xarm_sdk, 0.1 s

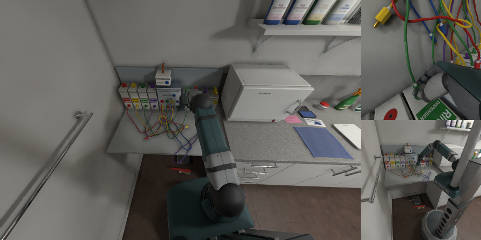R 783 -19 905, 51 -58 -64, 15 79 -59, 2, tips 15 35 124, 19 59 126, 7 45 63. Base. Head -10 49. Camera 15 160 1661, 64 -11 -76, -17 -99 0
arm.set_servo_cartesian([783.0, -18.6, 905.2, -137.0, 29.2, -166.5])
arm.set_gripper_position(17)
arm.move_thumb(15.5, 35.0, 124.1)
arm.move_index(18.8, 58.9, 126.5)
arm.move_middle(6.7, 44.9, 62.9)
base.move(0.0, 0.0, 0.0)
head.move(-9.7, 49.3)

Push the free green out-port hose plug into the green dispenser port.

arm.set_servo_cartesian([784.0, -18.4, 903.6, -137.0, 29.3, -166.5])
arm.set_gripper_position(0)
arm.move_thumb(18.5, 66.0, 110.1)
arm.move_index(21.8, 28.0, 110.5)
arm.move_middle(6.7, 44.4, 62.7)
head.move(-9.8, 49.3)
